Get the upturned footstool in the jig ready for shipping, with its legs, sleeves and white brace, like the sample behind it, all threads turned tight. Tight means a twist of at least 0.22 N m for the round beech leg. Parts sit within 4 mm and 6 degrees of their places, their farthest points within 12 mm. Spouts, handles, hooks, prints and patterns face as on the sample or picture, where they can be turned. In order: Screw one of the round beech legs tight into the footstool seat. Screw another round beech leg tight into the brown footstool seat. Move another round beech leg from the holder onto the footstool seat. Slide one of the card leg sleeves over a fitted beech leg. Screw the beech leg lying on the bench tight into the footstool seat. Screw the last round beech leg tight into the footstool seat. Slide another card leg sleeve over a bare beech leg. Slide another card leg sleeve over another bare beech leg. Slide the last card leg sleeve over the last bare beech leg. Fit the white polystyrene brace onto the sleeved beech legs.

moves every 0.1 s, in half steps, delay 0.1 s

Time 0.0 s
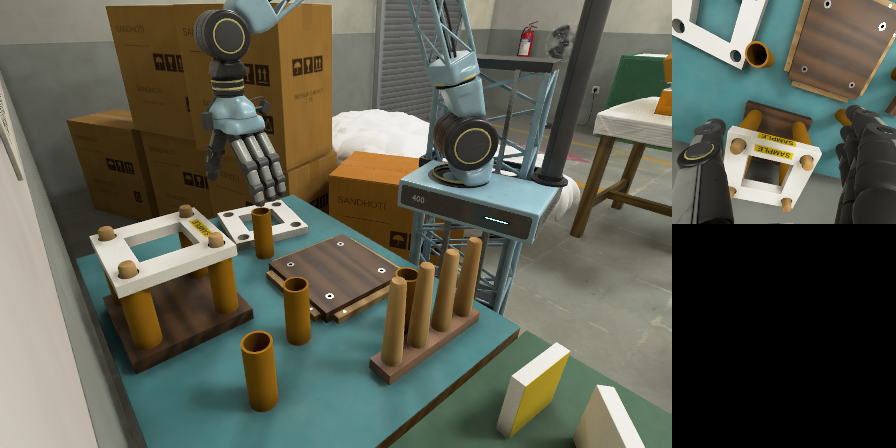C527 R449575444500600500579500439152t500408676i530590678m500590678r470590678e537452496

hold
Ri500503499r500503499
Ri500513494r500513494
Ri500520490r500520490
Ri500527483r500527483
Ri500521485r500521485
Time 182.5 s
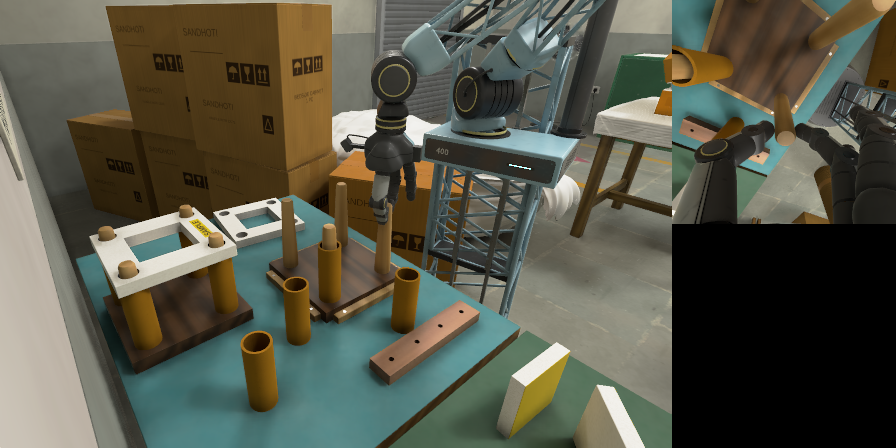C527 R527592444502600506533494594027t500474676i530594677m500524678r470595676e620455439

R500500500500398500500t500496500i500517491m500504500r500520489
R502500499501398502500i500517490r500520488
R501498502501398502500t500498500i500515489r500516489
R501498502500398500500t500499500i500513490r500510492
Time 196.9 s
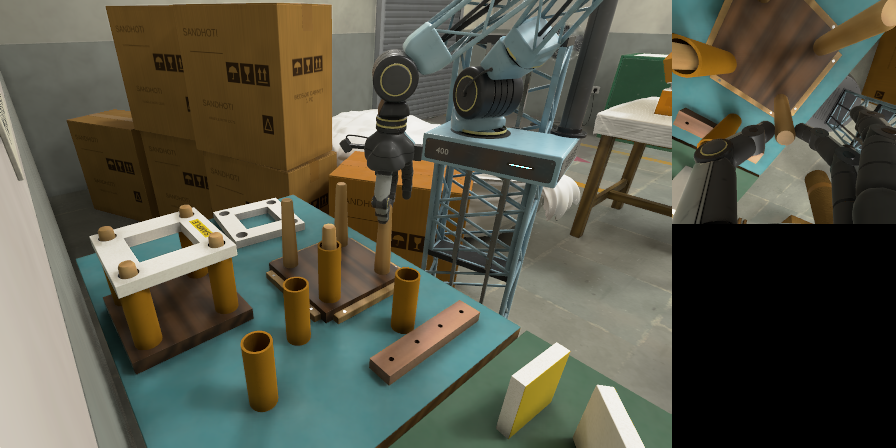C527 R527590444501600506532494595025t500476675i530595676m500524678r470595676e621455439

R500442500496498500500t500492500i500510495m500507500r500510495
R501448502494500501500i500519489r500517491e522474538
R501458502492500502500t500494501i500520488r500517490e518478534
R500476500i500518488r500516489e508486520
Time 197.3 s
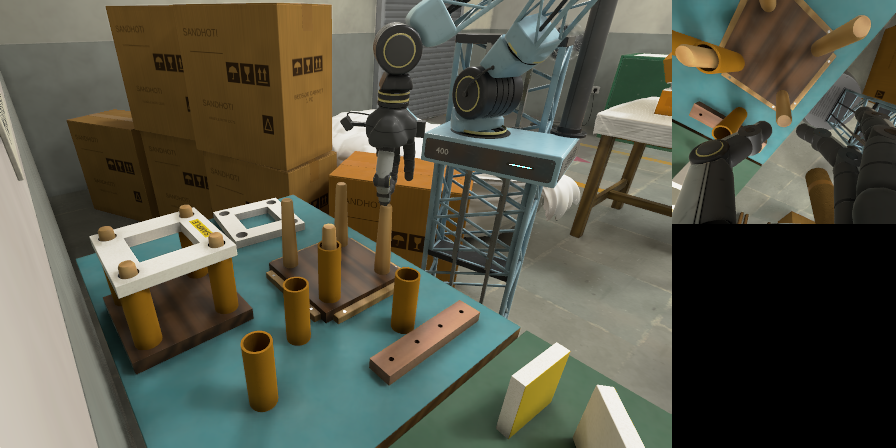C527 R527579444500600502531498595035t500470675i530604671m500528678r470604672e625449447

R498492501498500501500r500513490
Ri500507494r500510492
Ri500504497r500506495
Rt500499501m500501501
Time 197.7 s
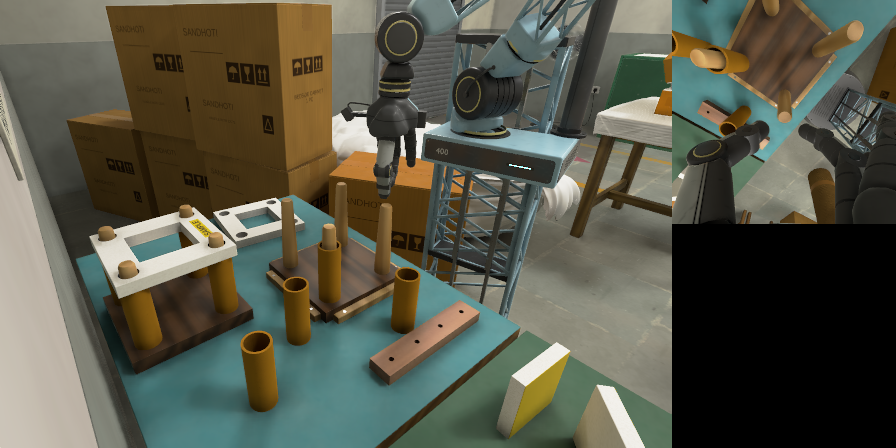C527 R527576444500600500532500595039t500468675i530622659m500530678r470622659e626447450

Rt500491504i500497503m500509503r500497503
Rt500472506i500485511m500528505r500486511
Rt500453503i500474517m500541503r500474517
Rt500451497i500476514m500548497r500472516
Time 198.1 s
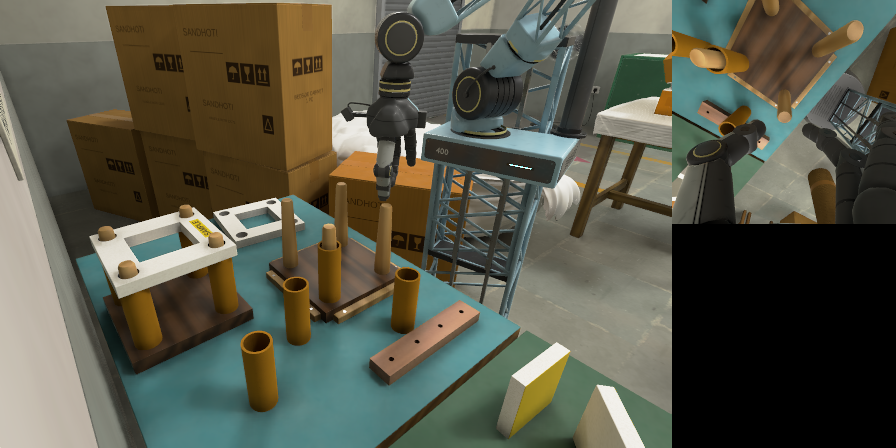C527 R527576444500600500531500595074t500452681i530615665m500548683r470615665e626447450

Rt500464494i500481510m500534495r500480510
Rt500482495
Rt500491497
R500500500
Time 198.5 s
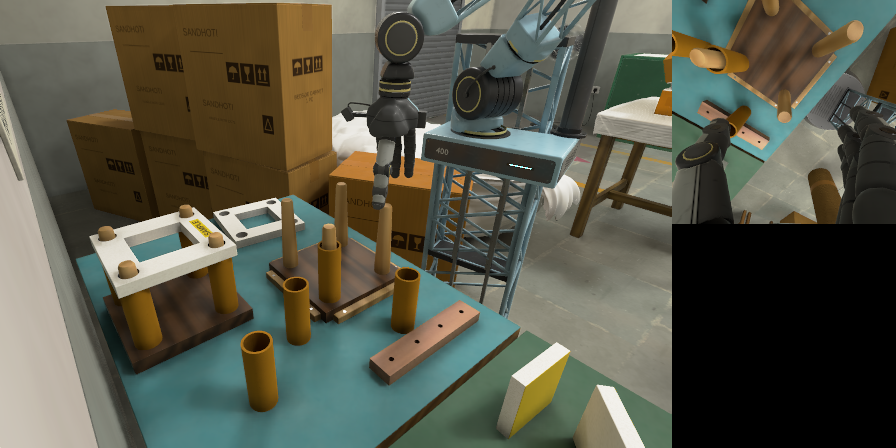C527 R527576444500600500531500595152t500411677i530593677m500588679r470592677e626447450

R501500497500498500500t500499499i500497500m500499499r500497500
R504500482500486500500t500504500i500494500m500495500r500494501
R506498461500470500500t500508500i500492500m500492500r500491500
R512496433500446500500t500510500i500491500m500491500r500490500
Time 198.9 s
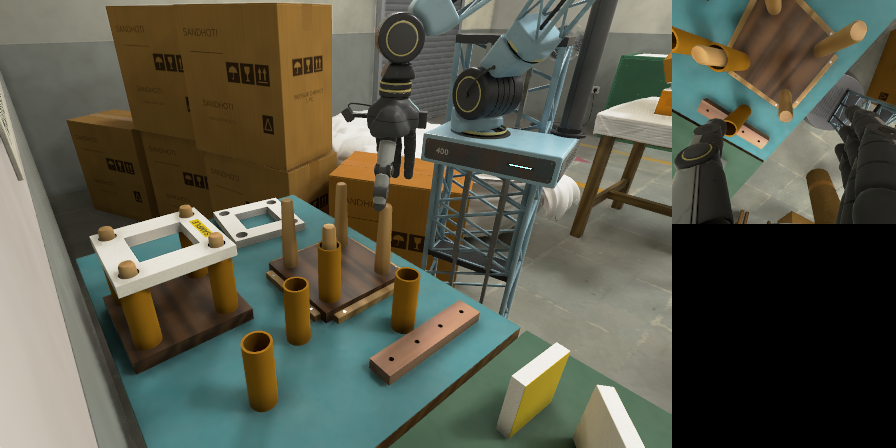C527 R528576442500600500527500596152t500410676i530588678m500587678r470588678e626447450

R515496408500424500500t500510500i500490500m500490500r500490500
R517498396500414500500t500509500i500489500m500490500r500490500
R517506394500410500500t500507500i500489500m500490500r500490500e477496499
R516524401499408498500t500506500i500490500m500489500r500489500e470502486
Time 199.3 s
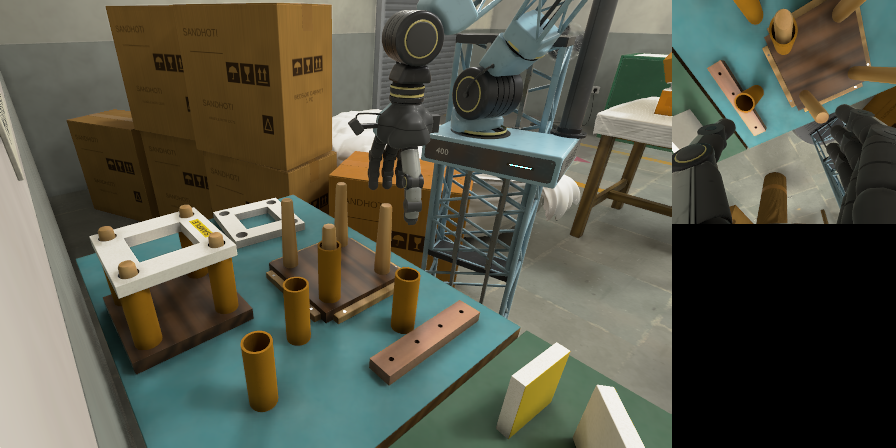C527 R531575424500600501476499597129t500422677i530575678m500575678r470575678e624444453

R514546416497410499500t500506499i500489500m500489500r500489500e459508479
R508570442497412499500t500507499i500489500m500489500r500489500e450512474
R506582468497416499500t500508499i500489500m500489500r500489500e447514472
R502574487497436499500t500509500i500489500m500489500r500489500e455512479
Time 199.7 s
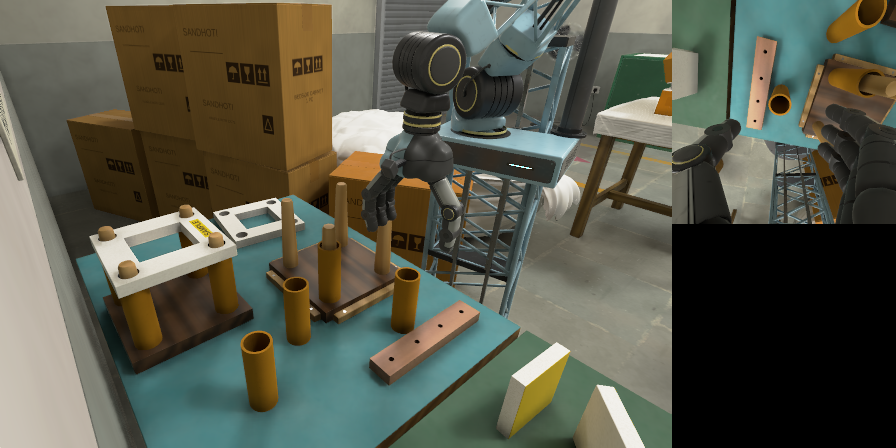C527 R534585406500600501420499560109t500429676i530561678m500561678r470561678e616447448

R499554498498460501500t500509500i500489500m500489500r500488500e466508486
R499528503498482501500t500510500i500490500m500490500r500495500e481504494
Rt500510500i500495500m500495500r500495500
Rt500511500i500496500m500496500r500496500
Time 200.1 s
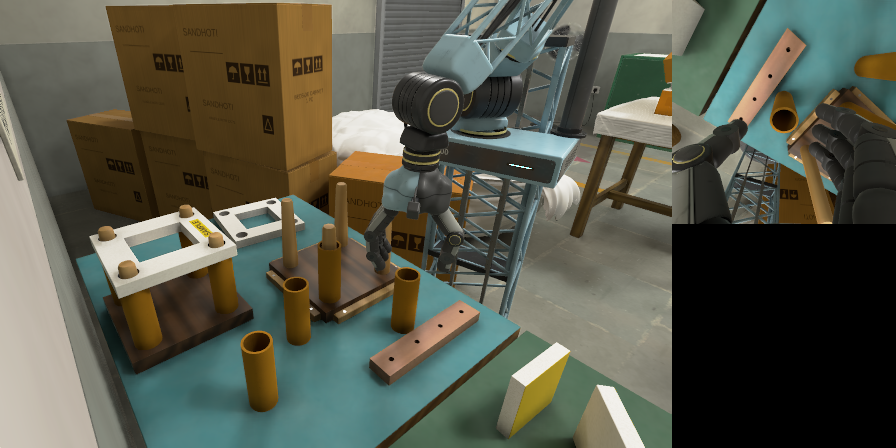C527 R534597404500600500404500529083t500440676i530547678m500547678r470548678e609449444

Rt500510500
R499500503500500500500t500500499r500499500
Rt500508499i500494499m500495499r500494499
Rt500502500i500500499m500500499r500499500
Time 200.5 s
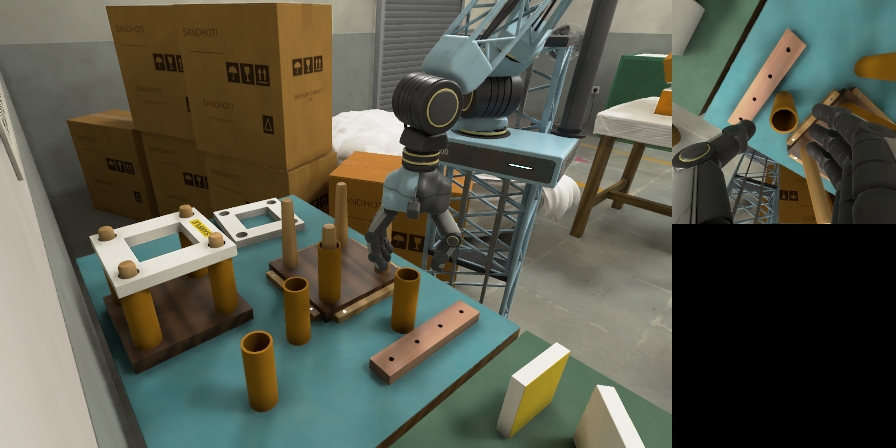C527 R534597405500600500404500529073t500448676i530545678m500544678r470545678e609449444

Rt500503500i500499500m500499500r500499500
Rt500502500i500503500m500502500r500502500
hold
Ri500501500
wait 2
R500518500
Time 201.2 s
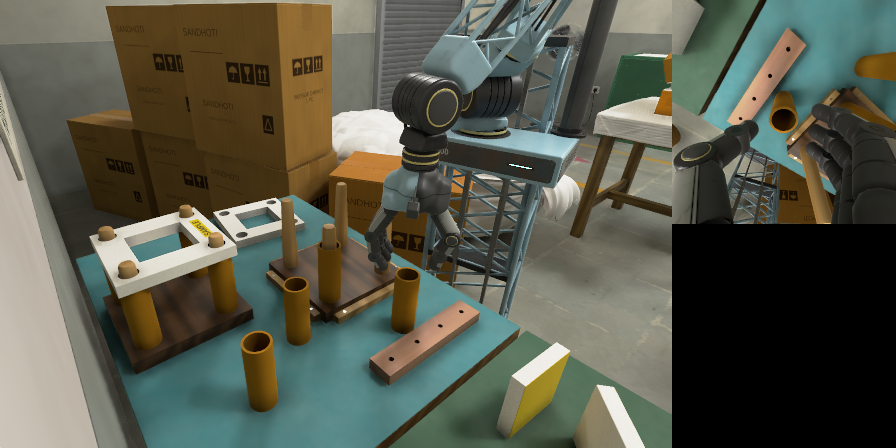C527 R534597405500600500404500530068t500453676i530544678m500544678r470544678e609449444

R500540500
R500556500
R499558503t500502500i500498500m500499500r500498500
R499548503497500499500t500505500i500495500m500495500r500495500
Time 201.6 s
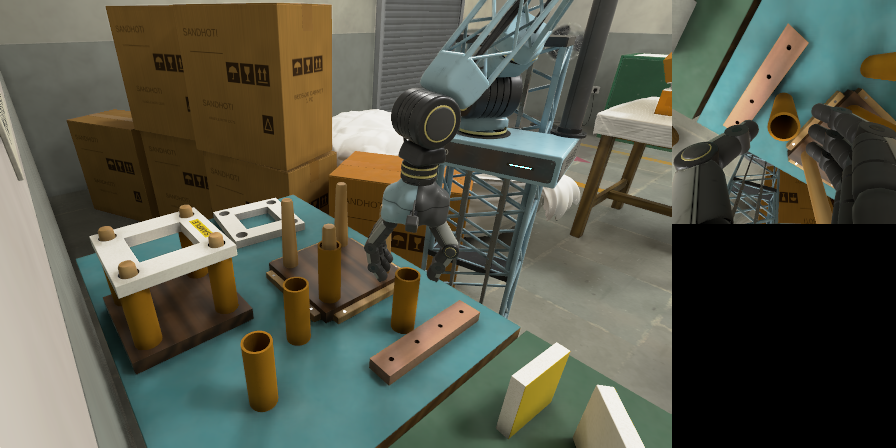C527 R534604405500600500404500530068t500453676i530544678m500544678r470544678e606452440

R499532503t500508500i500492500m500492500r500492500
R501514502t500511500i500490500m500489500r500490500
Rt500512500i500489500m500488500r500489500
R500500500t500512500i500488500m500489500r500488500
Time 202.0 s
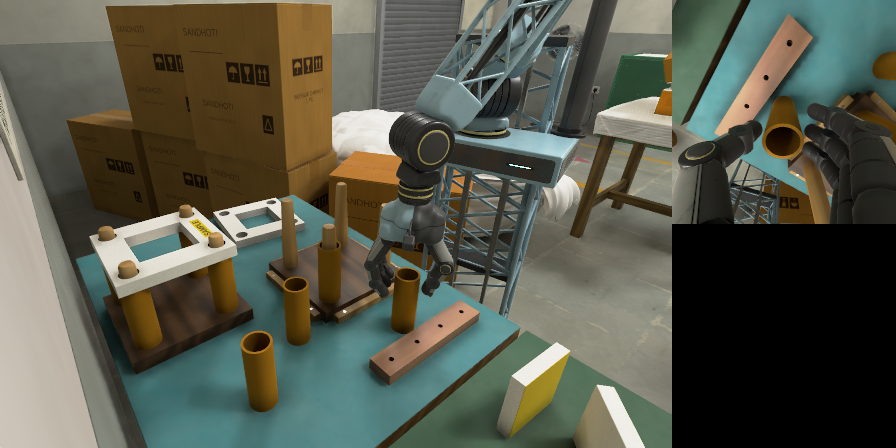C527 R534612405500600500404500530054t500460676i530537678m500537678r470537678e603455437

Rt500502500i500499500m500499500r500499500
Rt500503499i500501500m500499499r500501500
Rm500497499
R500496500t500506498i500498499m500494499r500497499
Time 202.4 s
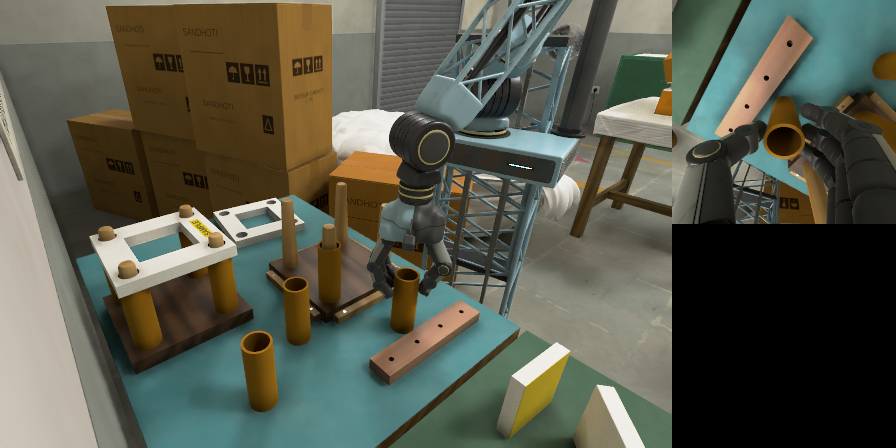C527 R534612405500600499404500530044t500465676i530531678m500533678r470531678e603455437

R500480500
R501460502t500505499e521484518
R501430506m500493499r500499500
R498406513
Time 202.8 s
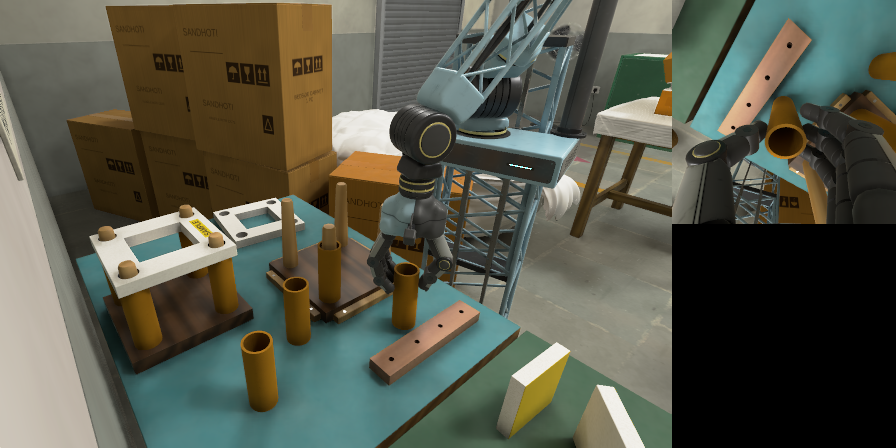C527 R534607405500600499404500530043t500467675i530529677m500533678r470528677e605453439

R494392523
R493392538
R492398554502502499500e519446578
R490406566
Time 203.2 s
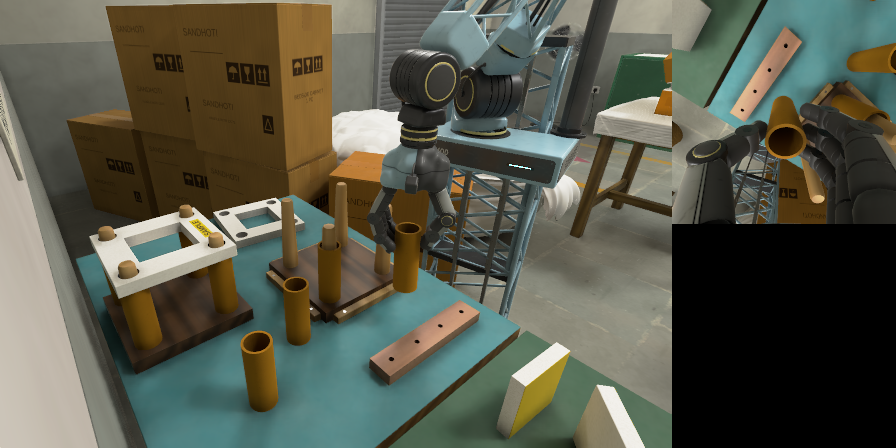C527 R533586410500600499405500530043t500467675i530529677m500533679r470528677e609441454

R487412575
R486418580
R487426582
R487432579503502501500
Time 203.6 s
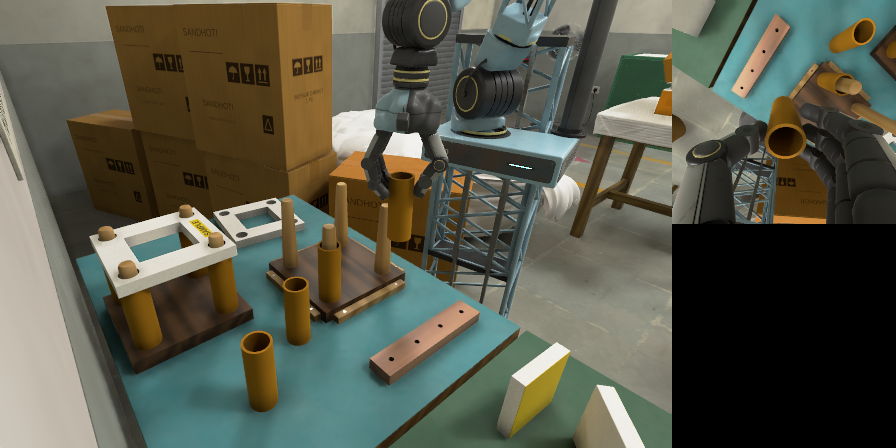C527 R531566425500600498405501531043t500467675i530529677m500533679r470528677e610429475

R489444569
R491460559e486478580
R491480548
R494506528
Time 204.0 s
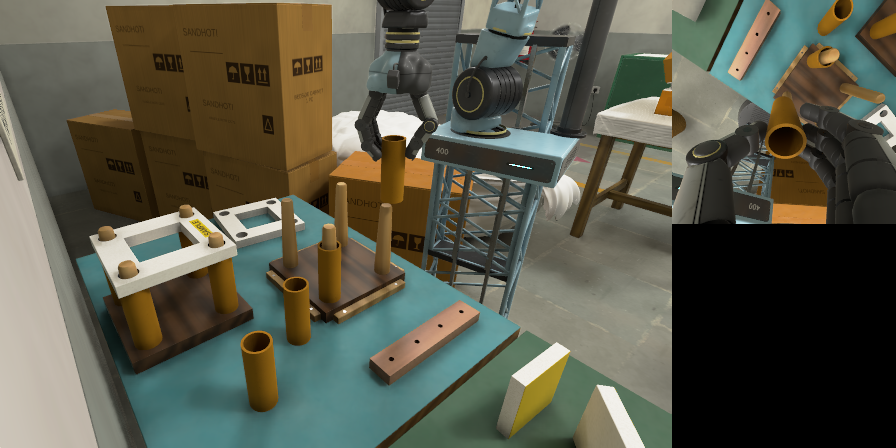C527 R528554440500600499405500531043t500467675i530529677m500533679r470528677e607422497

R499520514
hold
hold
R498498501
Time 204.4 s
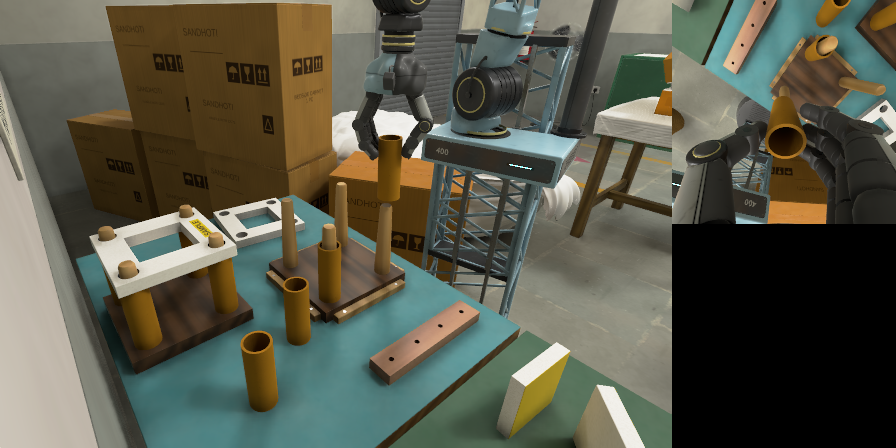C527 R528557444500600500405500531043t500467675i530529677m500533679r470528677e606421499

R498500501
R499506498
R497518499
R496532500
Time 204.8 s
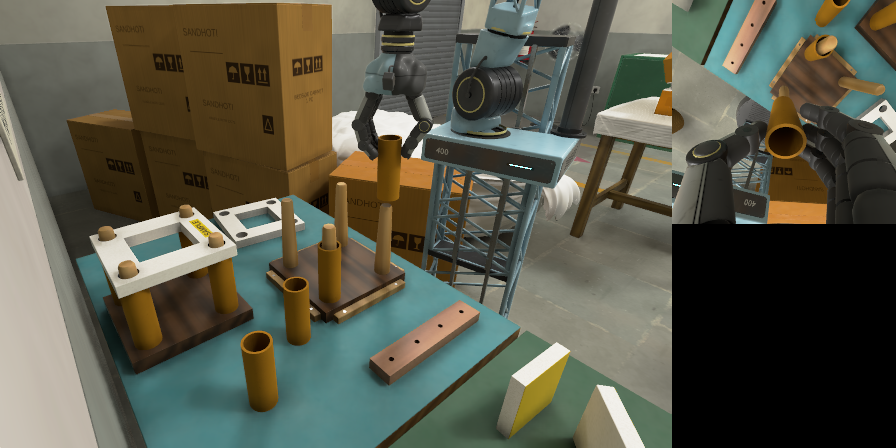C527 R527557444500600500405500531043t500467675i530529677m500533679r470528677e606422498

R496540500
R498550501500502500500
R501566502
R504580500500500500500
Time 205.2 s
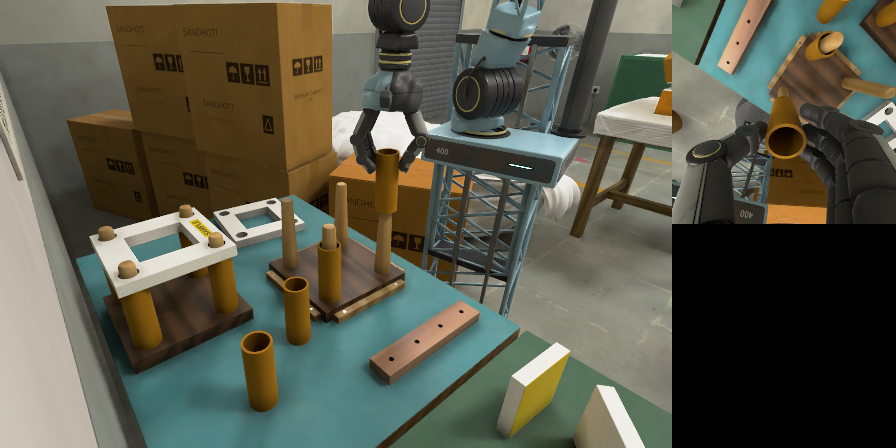C527 R527567444500600500405500532043t500467675i530529677m500533679r470528677e605426484

R504588500
R503590501e475534423
R501590502e468536426
R500582500e463532438
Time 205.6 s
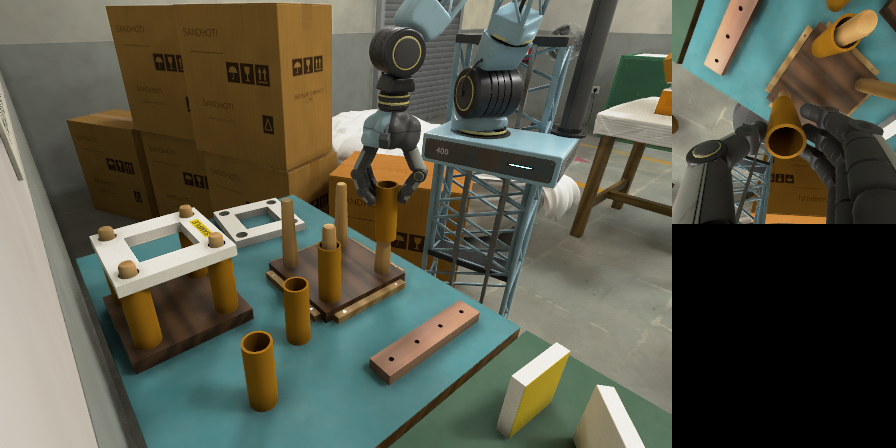C527 R527584444500600500405500532043t500467675i530529677m500533679r470528677e602431471

R500562500e468526456
R501544502
R501534502
R500530500
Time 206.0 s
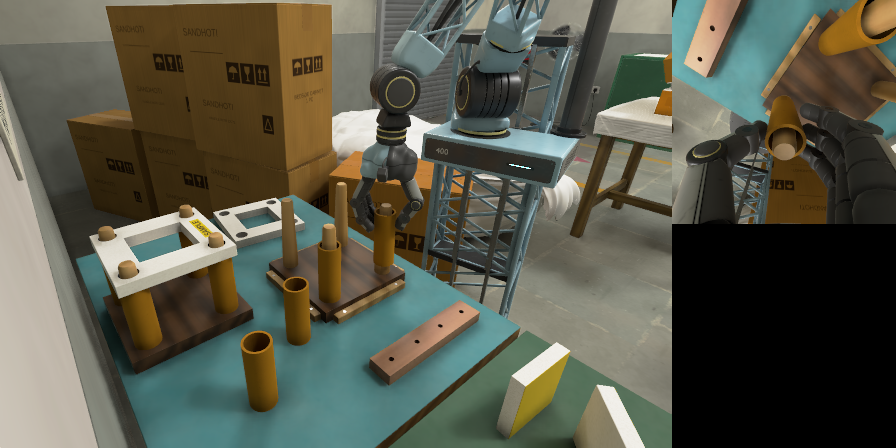C527 R527599444500600500405500532043t500467675i530529677m500533679r470528677e595437460

R500526500
R500522500
hold
R500502500
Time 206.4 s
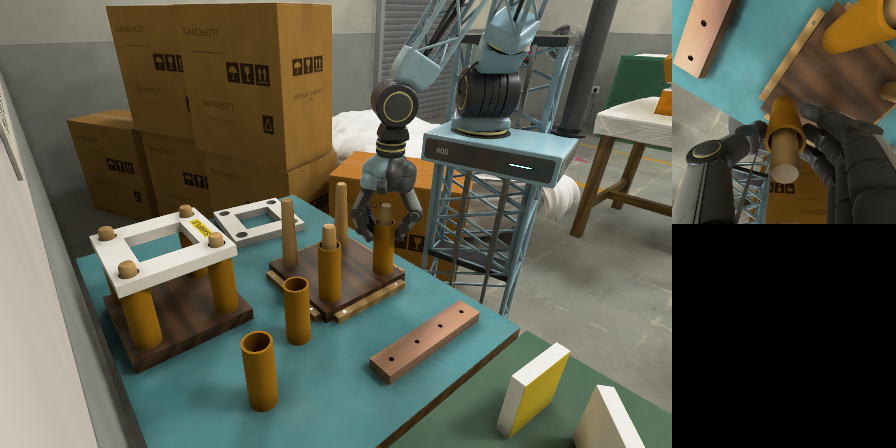C527 R527605444500600500405500532043t500467675i530529677m500533678r470528677e591440456

hold
hold
R502502499500498500500t500502500m500495499
R502500499500496500500t500501500m500499500
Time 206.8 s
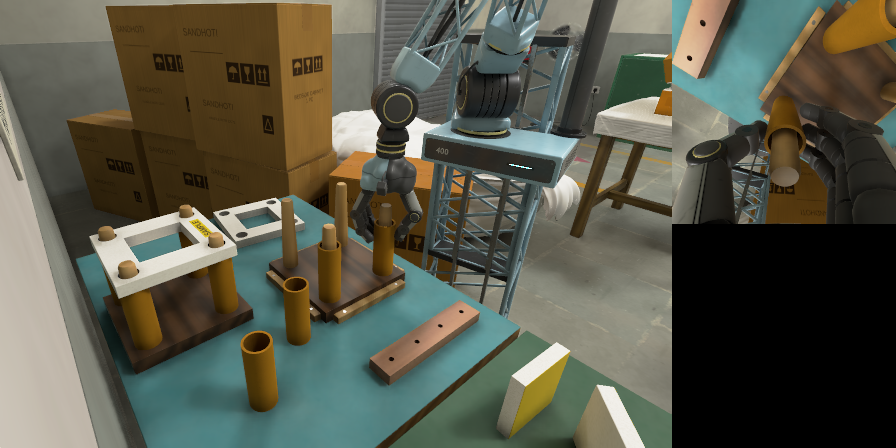C527 R527605444500600500405500532043t500467675i530529677m500533678r470528677e591440456

R500500500500496500500t500499500i500501500m500501500r500501500
R500496500500496500500t500500499
R500478500
R500456500t500499500i500501500r500501500
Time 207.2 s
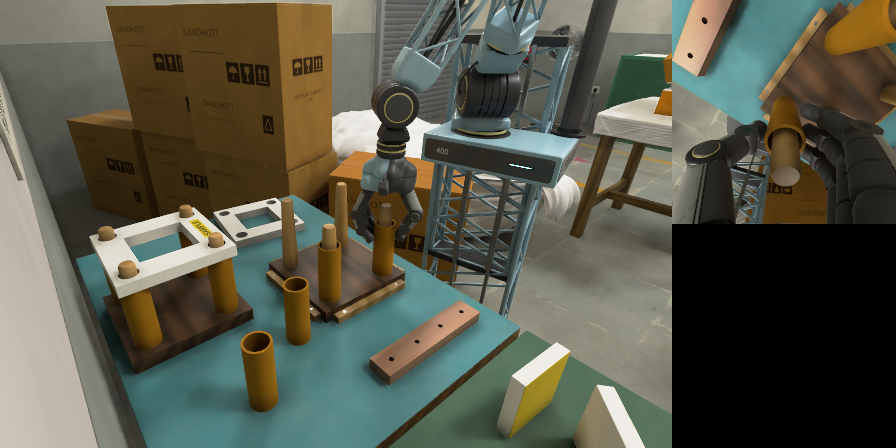C527 R528604444500600500404500529045t500466675i530530677m500534678r470529677e592439458

R499426498t500496500i500504500m500503500r500504500
R494404492500498500500t500491500i500508500m500507499r500510500e547462563
R482406475500492500500t500489501i500512501m500510500r500513501e536474547
R467426454500486500500i500511501m500508500r500511501e516492517
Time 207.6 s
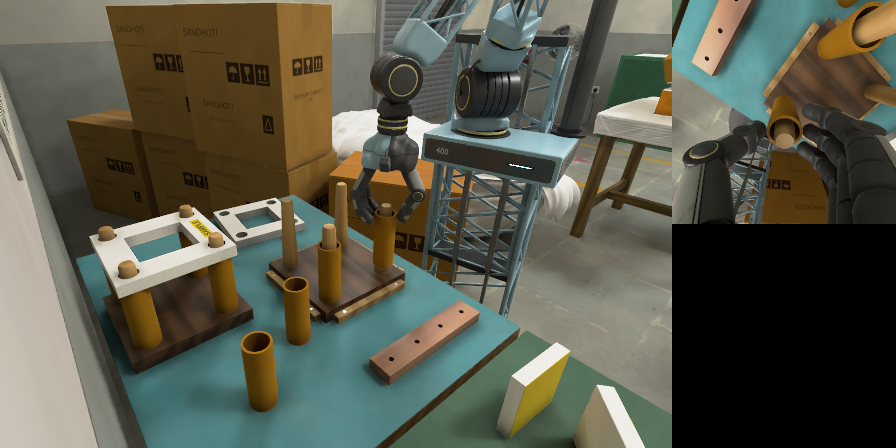C527 R527587443500600499404500528055t500461675i530535677m500539678r470535677e600431470

R448456428502482499500m500504500r500507500e492516472
R437482411502478499500t500497500e475534441
R432498405500478500500r500502500e465544426
R432502405500478500500
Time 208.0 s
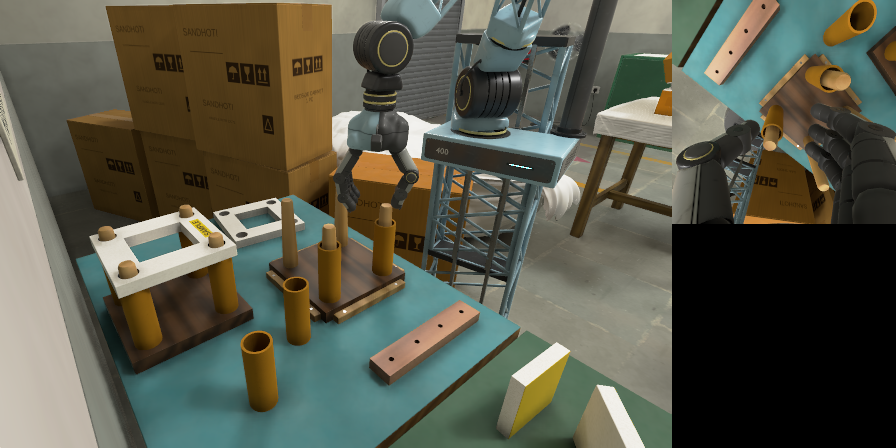C527 R516579427500600500401500514067t500454676i530544678m500544678r470544678e596437460

R434504406498478501500
R434504404498478501500
R432504405498478501500
R432504405498476501500e451554445
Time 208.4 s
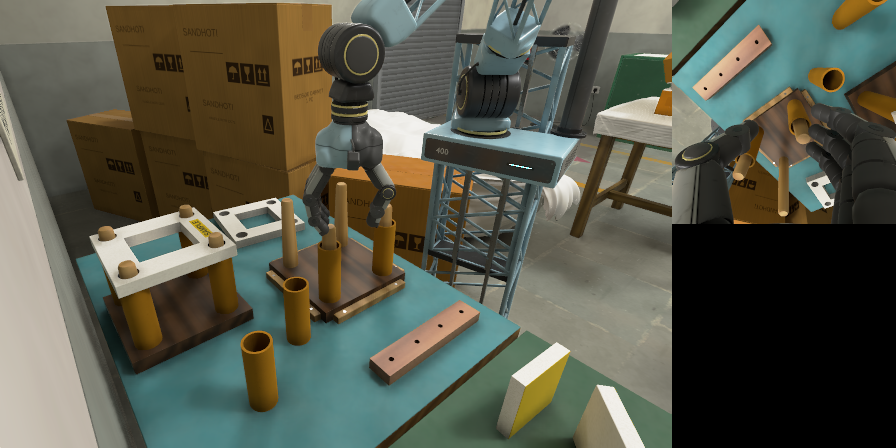C527 R503580409500600501400500499068t500453676i530544678m500544678r470544678e589445449

R432504405497476499500e450558447
R434504404498478501500
R432506405496478502500
R433506407496478502500
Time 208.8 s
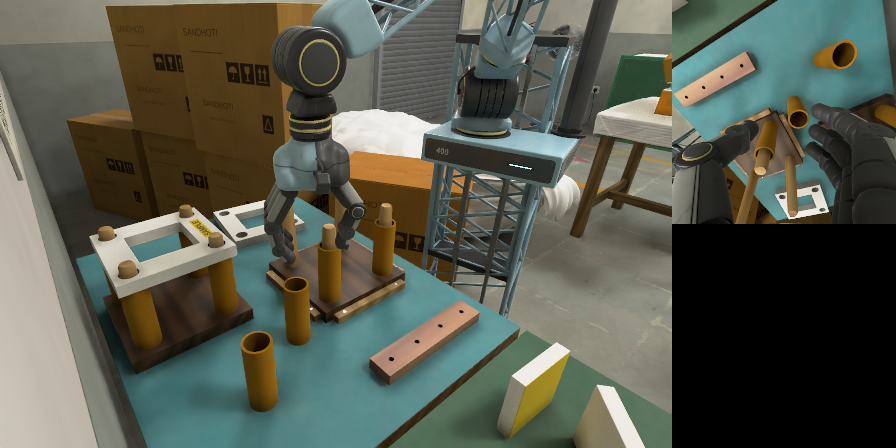C527 R489580388500600501402501482068t500453676i530544678m500544678r470545678e578458437

R433512407498478501500
R436522409498478501500e436580459
R446546424496478500500e443580465
R459562445496478500500
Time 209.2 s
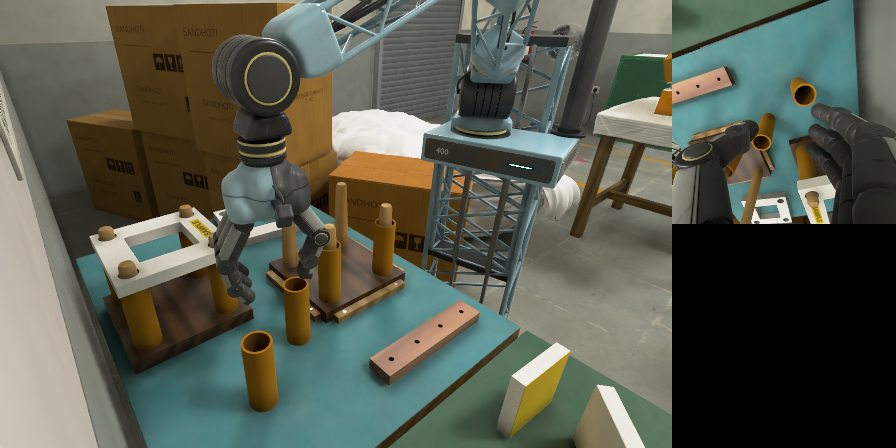C527 R475583368500600501406501466068t500453676i530544678m500544678r470545678e564474428

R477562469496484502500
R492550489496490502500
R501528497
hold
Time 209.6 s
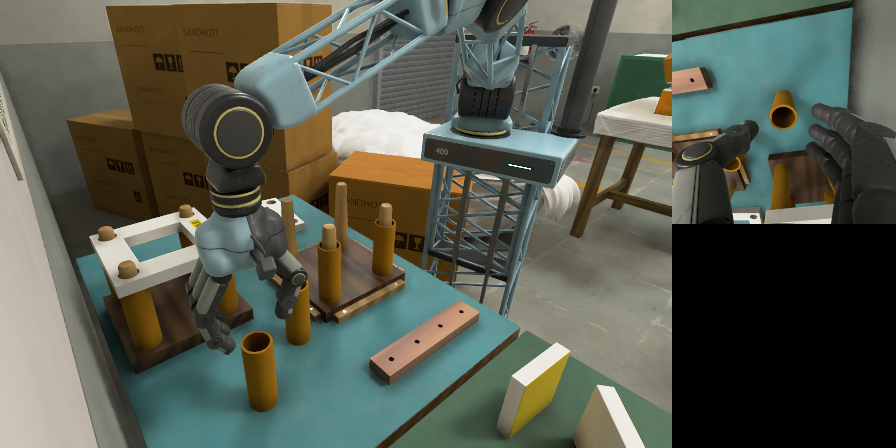C527 R469595360500600500411500455068t500453676i530544678m500544678r470545678e557486424

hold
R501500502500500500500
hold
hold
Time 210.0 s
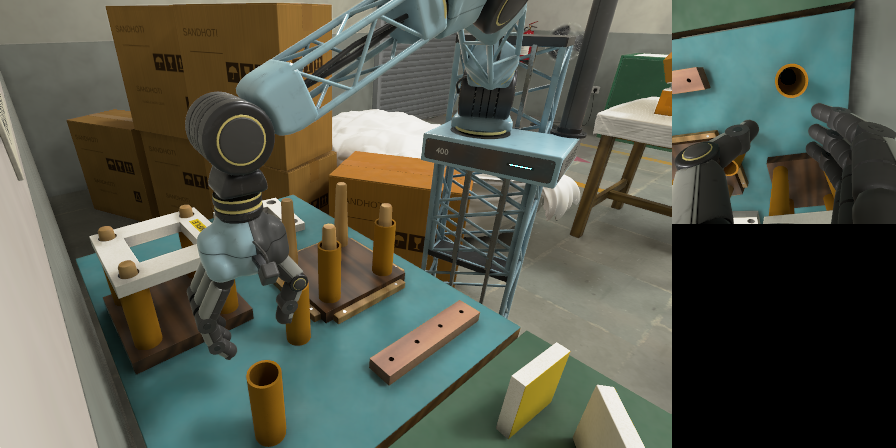C527 R469597360500600499411500454068t500453676i530544678m500544678r470545678e557486424

hold
R504500486501498502500
R510500472501496502500
R520502451500494500500
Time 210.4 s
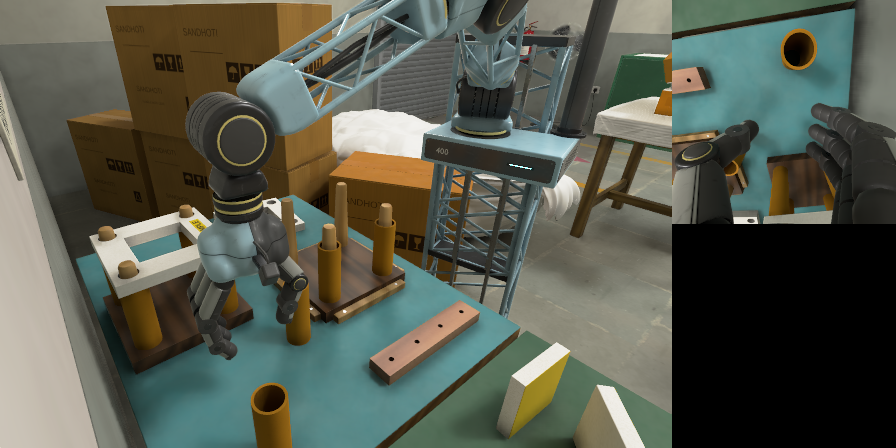C527 R470597358500600500412500453068t500453676i530544678m500544678r470545678e557487423

R522500439500492500500
R519500445500494500500
R513500461500496500500
R508498480
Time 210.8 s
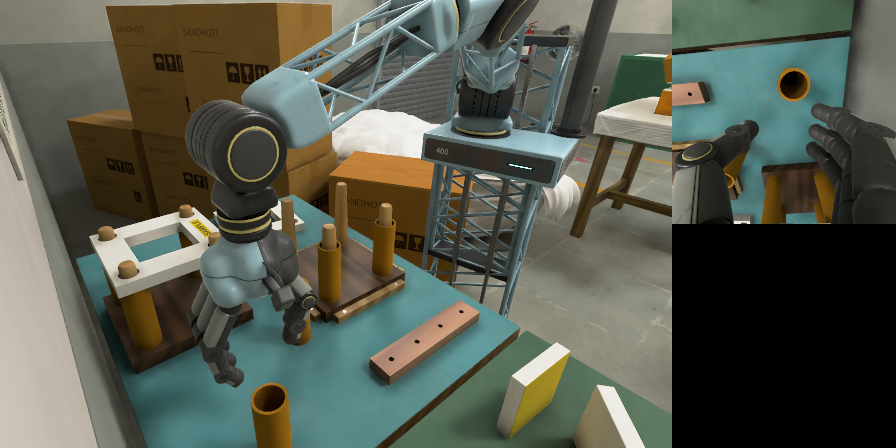C527 R474597348500600500414500450068t500453676i530544678m500544678r470545678e557492420

hold
hold
hold
R504500482500498500500
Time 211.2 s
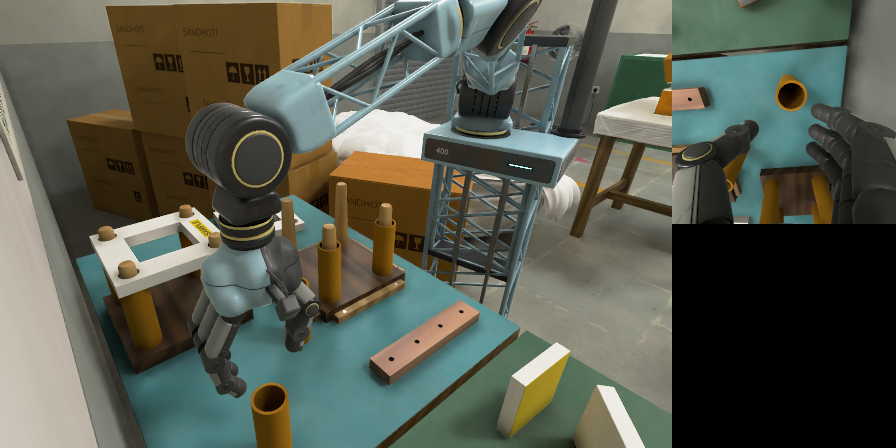C527 R475597346500600500414500449068t500453676i530544678m500544678r470545678e557494420

R510500463499496498500
R513500452499494498500
R514500459500494500500
R508500476
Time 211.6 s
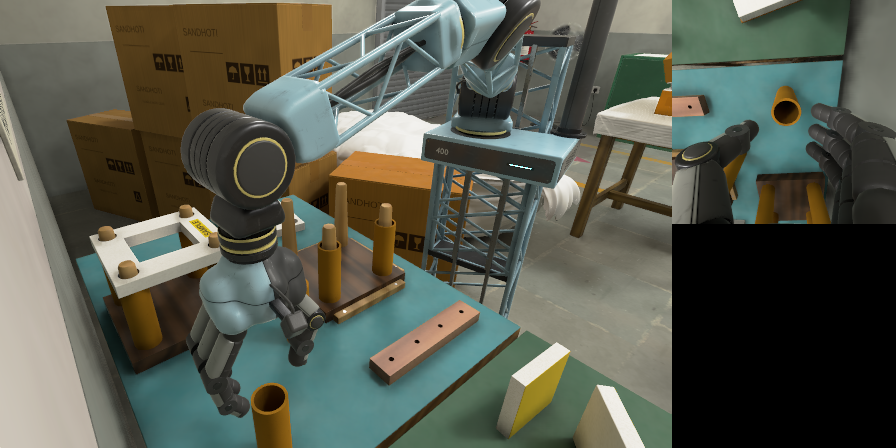C527 R477597338500600500416500446068t500453676i530544678m500544678r470545678e555498418

hold
hold
hold
R502518499
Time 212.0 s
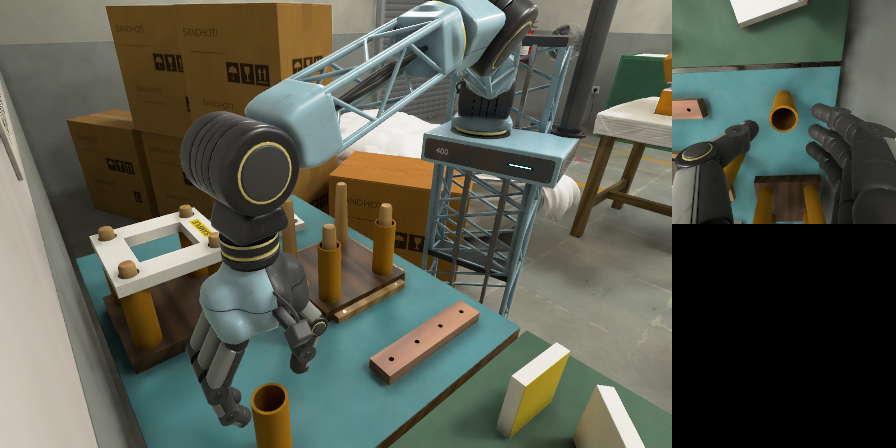C527 R477597336500600500416500445068t500453676i530544678m500544678r470545678e555501417

R502538499498502501500
R500556500e505524488
R500556500t500502500i500498500m500498500r500498500
R500548500t500505500i500495500m500495500r500495500
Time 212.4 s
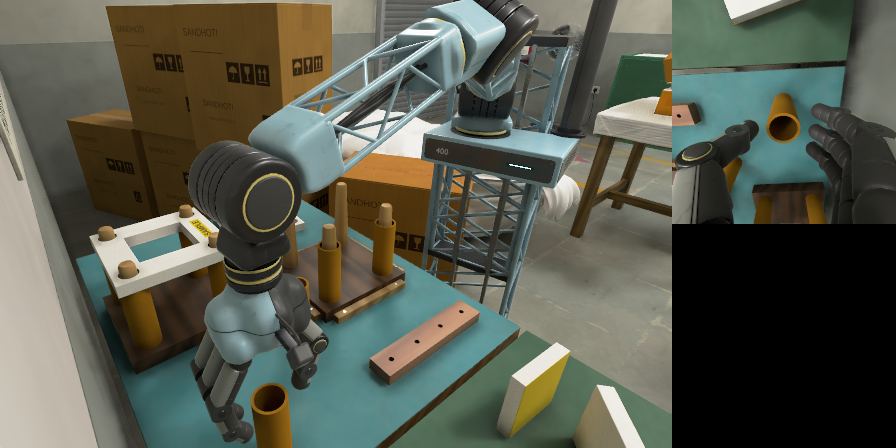C527 R478606336500600500416500446068t500453676i530544678m500544678r470544678e555504416

R500532500t500509500i500491500m500491500r500491500
R501514502t500511500i500489500m500489500r500489500
R501504502t500512500i500489500m500489500r500489500
Rt500512500i500490500m500489500r500489500
